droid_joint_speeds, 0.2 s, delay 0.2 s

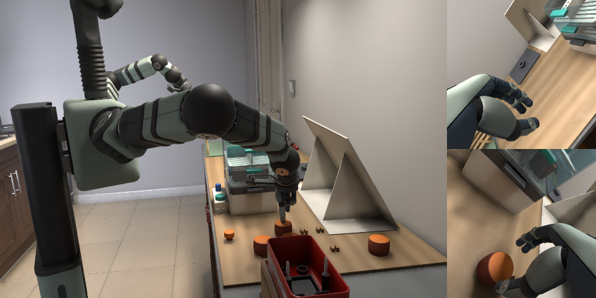R joints 135 68 27 111 28 -14 -97, 458 -294 72, 0 0 -100, 65 76 0, 55, tips 12 5 105, 20 73 106, 5 73 105, -8 34 55. L joints 148 68 58 110 66 -18 -71, 468 299 274, 0 0 -100, -87 49 0, 15, tips 12 -26 104, 20 -53 105, 5 -53 105, -8 -33 55. Torso joints 755. Base. Camera -41 -995 462, 41 88 -23, 90 -44 -6

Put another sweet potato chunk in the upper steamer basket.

[-0.16, -0.04, -0.02, -0.05, -0.15, 0.04, -0.04, 0.31, 0.000, 0.000, 0.000, 0.000, 0.000, 0.000, 0.000, 0.000, 0.000, 0.000, 0.000, 0.000, 0.01, 0.01, 0.00, 0.01, 0.00, 0.00, 0.00, 0.81, 0.000, 0.000, 0.000, 0.000, 0.000, 0.000, 0.000, 0.000, 0.000, 0.000, 0.000, 0.000, 0.000, 0.000, 0.000, 0.00]
